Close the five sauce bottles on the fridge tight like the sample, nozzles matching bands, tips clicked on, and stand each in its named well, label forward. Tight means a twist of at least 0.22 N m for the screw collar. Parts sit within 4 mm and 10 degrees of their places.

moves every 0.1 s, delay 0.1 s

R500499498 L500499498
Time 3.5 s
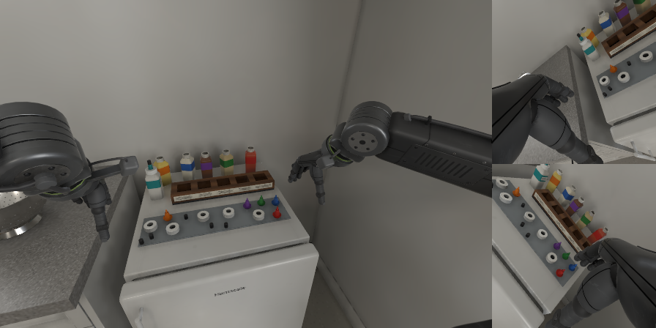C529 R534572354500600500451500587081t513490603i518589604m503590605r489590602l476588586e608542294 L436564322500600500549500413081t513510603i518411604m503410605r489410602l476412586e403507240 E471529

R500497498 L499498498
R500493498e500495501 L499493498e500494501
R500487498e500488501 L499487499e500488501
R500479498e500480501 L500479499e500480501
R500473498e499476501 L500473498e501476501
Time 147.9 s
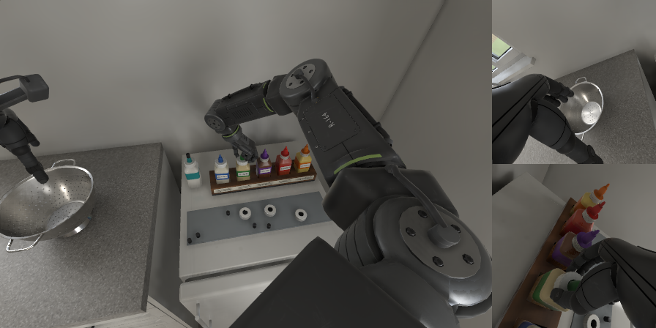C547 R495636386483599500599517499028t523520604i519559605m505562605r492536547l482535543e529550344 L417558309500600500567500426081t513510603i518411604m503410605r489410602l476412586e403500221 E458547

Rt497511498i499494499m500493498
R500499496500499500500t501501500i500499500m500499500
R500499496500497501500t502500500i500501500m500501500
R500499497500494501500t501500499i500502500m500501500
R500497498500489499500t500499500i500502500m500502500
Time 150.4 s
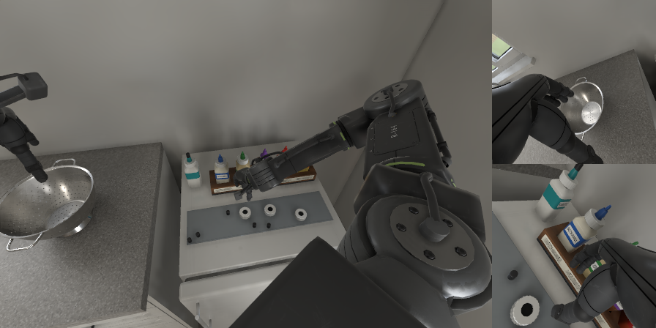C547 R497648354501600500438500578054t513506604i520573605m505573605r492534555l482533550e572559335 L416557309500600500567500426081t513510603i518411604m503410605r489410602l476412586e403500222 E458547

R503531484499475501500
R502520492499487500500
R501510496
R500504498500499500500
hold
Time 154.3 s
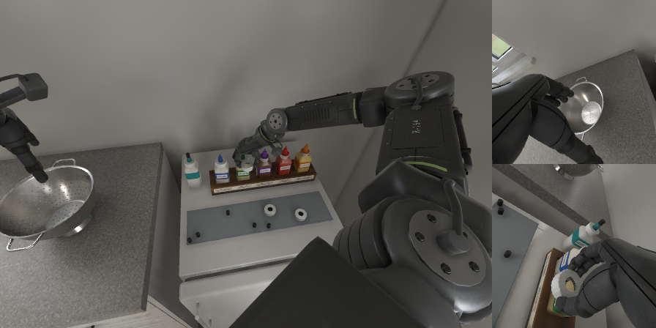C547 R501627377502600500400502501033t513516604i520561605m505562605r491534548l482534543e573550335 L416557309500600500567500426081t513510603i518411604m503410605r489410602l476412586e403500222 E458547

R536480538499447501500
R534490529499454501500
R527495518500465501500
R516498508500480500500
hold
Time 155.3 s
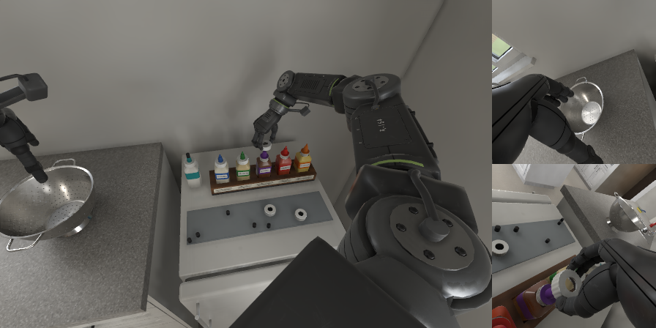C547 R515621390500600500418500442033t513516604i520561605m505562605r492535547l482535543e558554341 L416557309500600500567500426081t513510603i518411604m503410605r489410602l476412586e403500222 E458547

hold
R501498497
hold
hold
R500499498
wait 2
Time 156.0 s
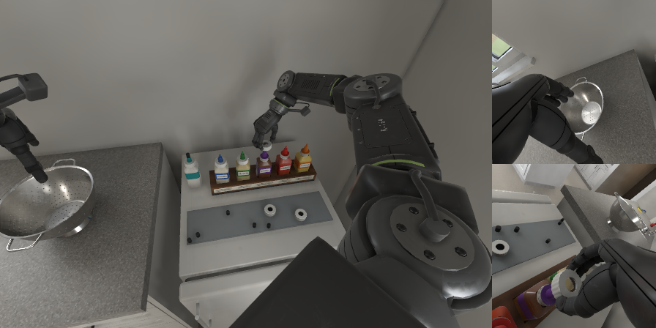C547 R515621389500600500418500442033t513516604i520561605m505562605r492535547l482535543e559554341 L416557309500600500567500426081t513510603i518411604m503410605r489410602l476412586e403500222 E458547

R499502499
R499506499
R499512499
R499518498
R500522498e487511504
R500524498e486511503
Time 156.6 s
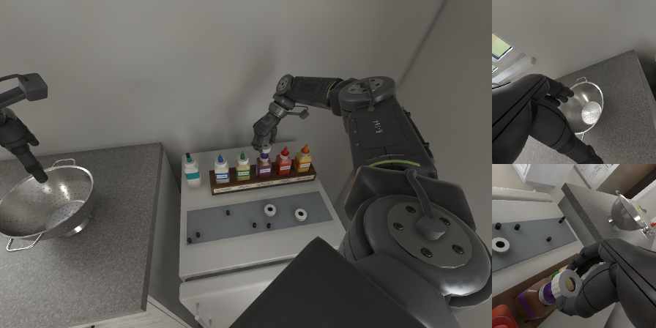C547 R514626390500600499418500442033t513516604i520561605m505562605r492535547l482535543e556557342 L416557309500600500567500426081t513510603i518411604m503410605r489410602l476412586e403500222 E458547

R500520498
R500516498
R500509498
R500504498501503500500
R500501498501523500500
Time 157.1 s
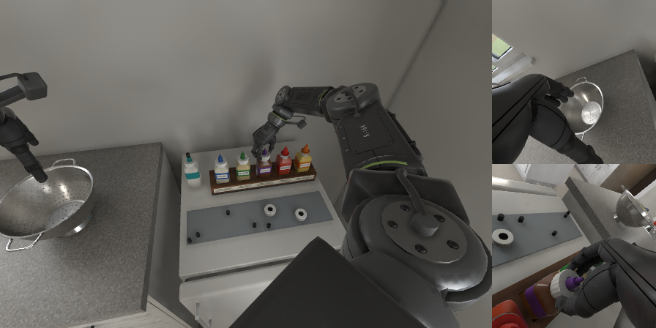C547 R515634390500600499418500442033t513516604i521561605m505562605r492535547l482535543e553559342 L416557309500600500567500426081t513510603i518411604m503410605r489410602l476412586e403500222 E458547

R500500498501545499500
R501500499500562500500
R502500499500567500500t502516497i498493499m500493498r500501500
R501500499501560501500
R500500498501550501500
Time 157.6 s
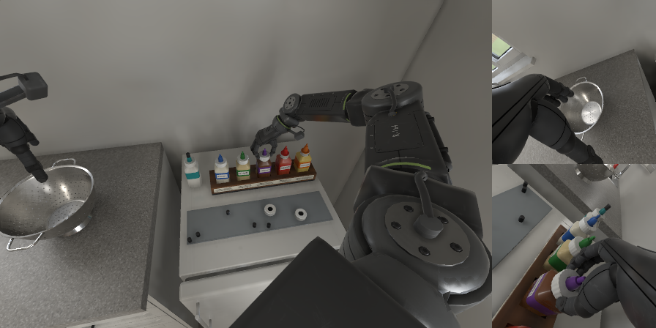C547 R515634390502600500401502510033t513516604i521562605m505562605r492535547l482535543e573554335 L416557309500600500567500426081t513510603i518411604m503410605r489410602l476412586e403500222 E458547

R499500498501543501500
R500500498500540501500
R500500498501538501500
R500500497501538501500
R499500498501538501500
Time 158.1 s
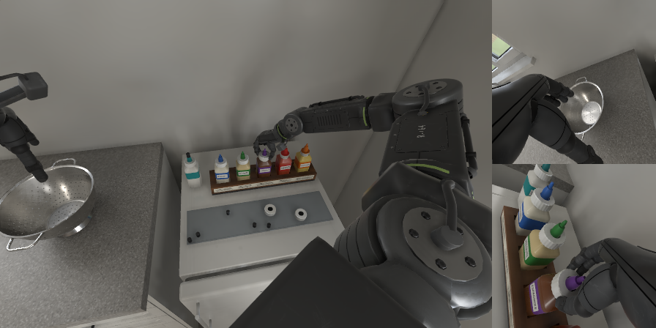C547 R515634390501600499426501567033t513517604i520562605m505562605r492536547l482535543e579551331 L416557309500600500567500426081t513510603i518411604m503410605r489410602l476412586e403500222 E458547

R499500498500546500500
R500500499501556500500
R500500499501565500500
R499500499502570499500
R499500499501571499500
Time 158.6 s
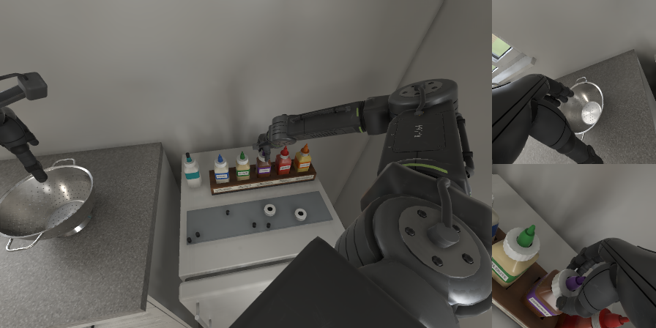C547 R514634390500600499483501599033t512517604i520562605m505562605r492536547l482535543e576552333 L416557309500600500567500426081t513510603i518411604m503410605r489410602l476412586e403500222 E458547

R499500498501570499500
R499499498501554499500
R500500498501531498500
R500500498500512498500t503515497
hold
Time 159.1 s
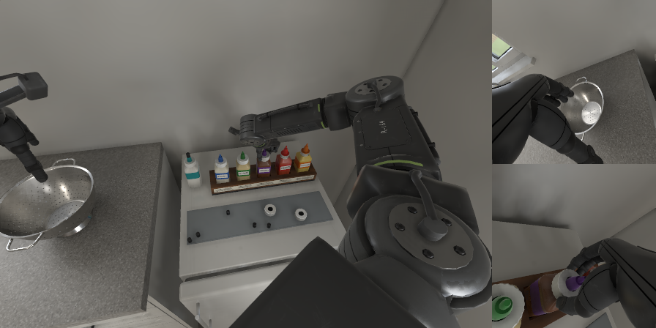C547 R515634390499600500566500575033t512517604i520562605m505562605r492536547l482535543e560555341 L416557309500600500567500426081t513510603i518411604m503410605r489410602l476412586e403500222 E458547

hold
R500499498500499500500t503514497
R500499498500497500500t501506499i499497499m500497499e498498501
R500499499500495500500t499500500i500501500m500501500e501497500
R500500499500491500500t499499500e503497499
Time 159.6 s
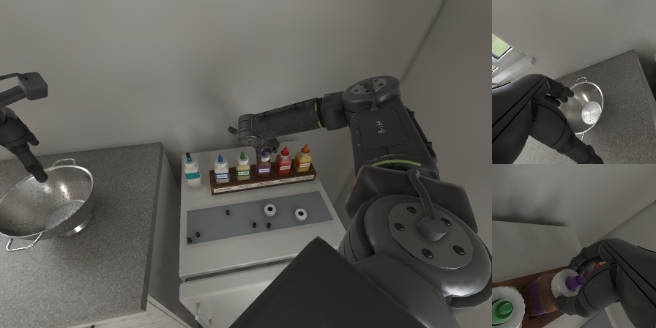C547 R514634389500600500565500576034t514516604i520563605m505563605r492536547l482535543e559554341 L416557309500600500567500426081t513510603i518411604m503410605r489410602l476412586e403500222 E458547

R500500499498473501500t499498500i500501500m500501500
R500500499495452502500t500498500i500502500m500502500
R501500499493436502500t500497500i500503500m500503500
R501499499493430502500
R500498499494432501500m500501500r500500501l500500501
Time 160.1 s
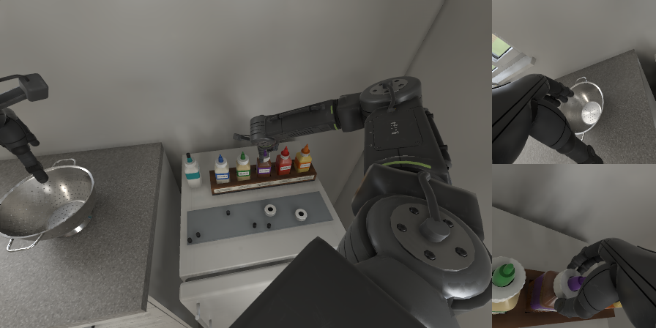C547 R514635389501600493514507599041t513513605i520566605m505566605r492536547l482535543e572553336 L416557309500600500567500426081t513510603i518411604m503410605r489410602l476412586e403500222 E458547

R500497499494436500500r500497503l500499504e515495492
R499498500495439499500r500498505
R498498500496441498500
R499498500497442498500r500500503l500500501
R499497499498439499500l500500501
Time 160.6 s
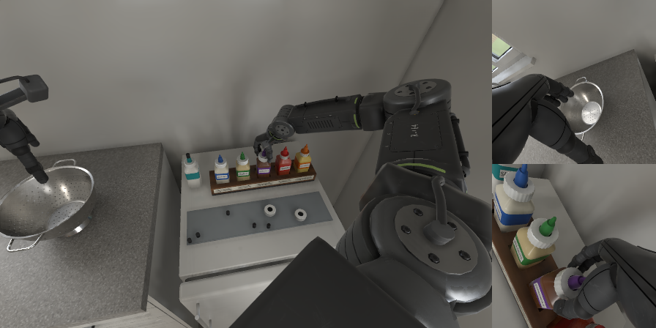C547 R514636389513599489429517568043t513512605i520567605m505567605r492534552l482534546e574553334 L416558309500600500567500426081t513510603i518411604m503410605r489410602l476412586e403500222 E458547

R499498498499435500500t499500500l501499502
R499498497499431501500r500500502l501499502
R498498497500429501500
R499499497500428501500l500500501
R499499497500432501500l500500501e455511515
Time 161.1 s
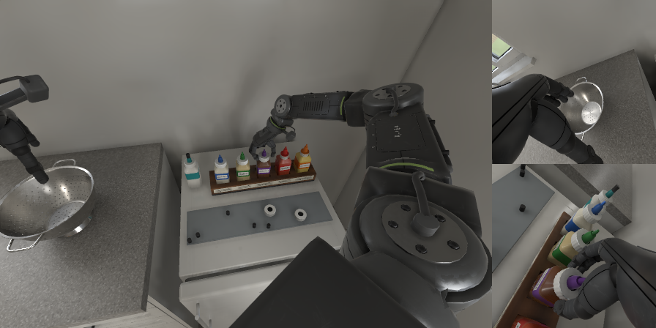C547 R514635390517598504404518479043t512512605i520567605m505567605r492533555l482533549e563558339 L416558309500600500567500426081t513510603i518411604m503410605r489410602l476412586e403500222 E458547

R500499497500452500500
R500498497500475500500
Rr500500501
hold
R501499498500500499500
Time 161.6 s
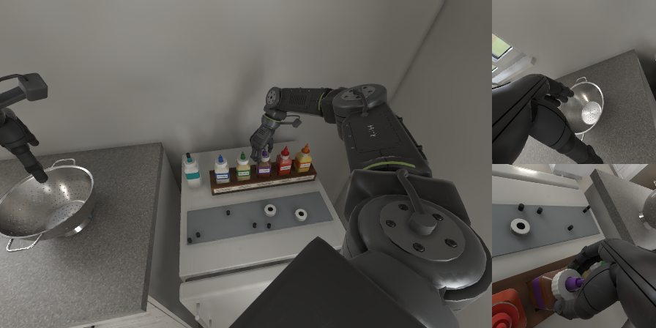C547 R514635389512599512428517433043t512512605i520567605m505567605r492533555l482533550e555559341 L416557309500600500567500426081t513510603i518411604m503410605r489410602l476412586e403500222 E458547

Rt500503500i500497500m500497500
R499499499500501499500t500505500i500495500m500495500
R499499499500502500500t500505500i500495500m500495500
R500499498500503500500t500505500i500497500m500495500
R501499498500505500500t501509499i499496499m500497499r500500499
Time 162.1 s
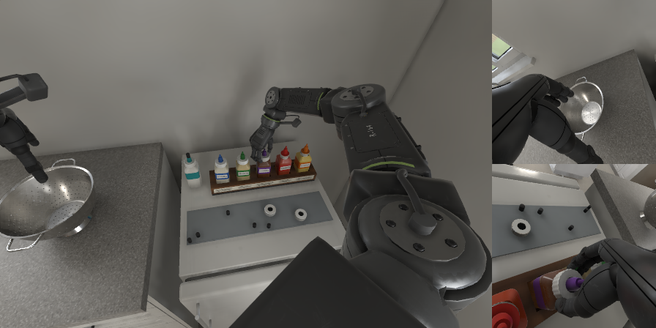C547 R514635389513599511427517434036t512514605i520563606m505563605r492533556l482533550e555559342 L416557309500600500567500426081t513510603i518411604m503410605r489410602l476412586e403500222 E458547

R500499498500510500500t502518496i499491498m500493497r500500498l500500498
R500499499500519500500t503526492i498487497m500489496r500500497
R500499499501536500500l501500498
R500499499501553500500t503525492i498486497m500487496r500500498l501501498e531491491
R500499500501564500500r500500498
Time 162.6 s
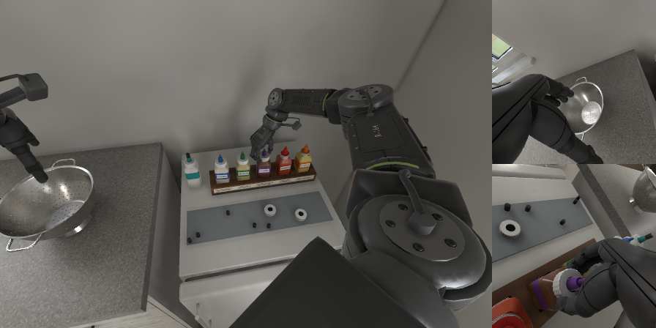C547 R514635389515598508415517450033t512517604i520563605m505563605r492533553l482533548e559558340 L416557309500600500567500426081t513510603i518411604m503410605r489410602l476412586e403500222 E458547

R500499500500568500500r500500498l500500498
R500499500500568500500
R500499500501566501500r500500498l500500498e519487491
R500499499501564501500
R501499499501562501500
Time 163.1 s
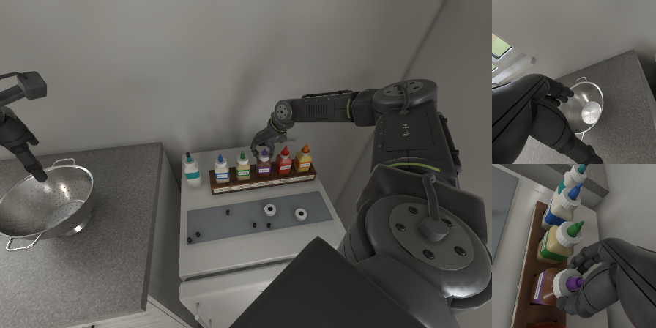C547 R515635390516598490416518551033t512517604i521563605m505563605r492533550l482533545e573552335 L416557309500600500567500426081t513510603i518411604m503410605r489410602l476412586e403500222 E458547

R501499499501563500500r500501498l500501499
R501499499501565499500
R501499499501568499500
R502499499501570499500
R502499498501570499500
